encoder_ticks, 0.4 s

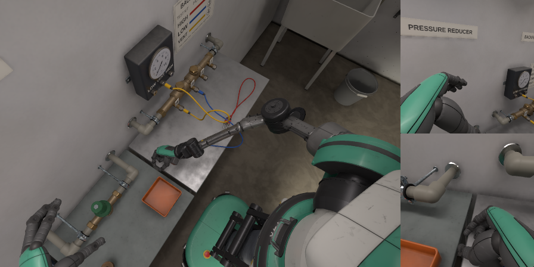R joints 50 32 -92 74 14 -18 106, 520 -39 11, 3 57 -82, 100 -7 -1, 9, tips 16 30 124, 15 63 125, 7 44 74, -10 40 66, -21 40 60. L joints 15 54 13 121 89 -59 26, 458 224 488, 21 -73 -65, -91 9 -40, 96, tips 15 12 123, 21 -106 124, 4 -106 125, -13 -107 122, -28 -104 102. Torso joints 407. Base. Camera 273 119 990, 17 -37 -91, -83 -55 7
2619,2412,1006,2888,2210,1843,3254,9,16,30,124,15,63,125,7,44,74,-10,40,66,-21,40,60,2214,2659,2201,3425,3064,1372,2344,96,15,12,123,21,-106,124,4,-106,125,-13,-107,122,-28,-104,102,407,0,0,2048

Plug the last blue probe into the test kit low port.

2635,2439,1002,2944,2229,1790,3251,13,15,27,124,14,66,125,7,44,74,-10,40,65,-21,40,60,2214,2659,2201,3425,3064,1372,2344,96,15,12,123,21,-106,124,4,-106,125,-13,-107,122,-28,-104,102,407,0,0,2048
